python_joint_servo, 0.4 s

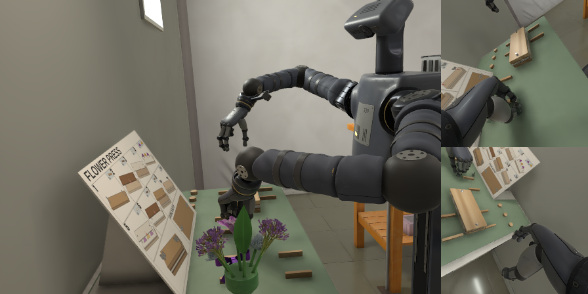R joints 126 66 -121 119 93 -50 18, 497 -228 148, 0 0 -100, 82 57 0, 69, tips 15 5 124, 24 89 126, 6 89 126, -10 41 66, -21 39 59. L joints 71 64 -78 109 97 -55 -27, 488 206 26, 0 0 -100, -39 92 0, 2, tips 15 -36 125, 16 -60 127, 6 -44 67, -10 -41 60, -21 -41 54. Torso joints 639. Base. Camera 486 1042 423, 5 -98 -21, -100 -3 -8
right.servo_j([2.203, 1.143, -2.111, 2.068, 1.621, -0.869, 0.309])
right.gripper.move(0.069)
right.move_thumb(0.015, 0.005, 0.124)
right.move_index(0.024, 0.089, 0.126)
right.move_middle(0.006, 0.089, 0.126)
right.move_ring(-0.010, 0.041, 0.066)
right.move_little(-0.021, 0.039, 0.059)
left.servo_j([1.246, 1.114, -1.354, 1.911, 1.688, -0.953, -0.476])
left.gripper.move(0.002)
left.move_thumb(0.015, -0.036, 0.125)
left.move_index(0.016, -0.060, 0.127)
left.move_middle(0.006, -0.044, 0.067)
left.move_ring(-0.010, -0.041, 0.060)
left.move_little(-0.021, -0.041, 0.054)
torso.move(0.639)
base.move(0.000, 0.000, 0.000)

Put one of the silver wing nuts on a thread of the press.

right.servo_j([2.202, 1.142, -2.111, 2.068, 1.621, -0.869, 0.310])
right.move_index(0.023, 0.088, 0.126)
right.move_ring(-0.010, 0.041, 0.065)
left.servo_j([1.304, 1.118, -1.312, 1.925, 1.725, -1.031, -0.443])
left.gripper.move(0.000)
left.move_thumb(0.016, -0.042, 0.124)
left.move_index(0.017, -0.052, 0.125)
left.move_middle(0.007, -0.044, 0.068)
left.move_ring(-0.010, -0.041, 0.059)
left.move_little(-0.021, -0.040, 0.055)
